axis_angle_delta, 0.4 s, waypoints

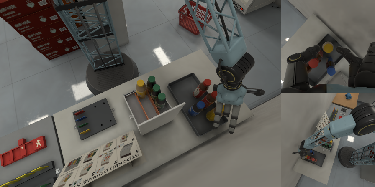R 807 612 230, 27 31 -91, 78 -62 2, 52, tips 0 -38 175, 30 125 157, 0 37 178, -30 124 158. Base. Camera 913 183 902, -38 5 -93, 24 97 -4

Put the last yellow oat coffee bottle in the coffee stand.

position: 0.4 -0.3 -4.7; rotation: -0.31 -0.95 0.04 0.7; gripper: 5.2; thumb: 0.0 0.0 0.0; index: 0.0 -0.1 0.0; middle: 0.0 0.0 0.0; ring: 0.0 0.2 -0.2
base: 0.0 0.0 0.0
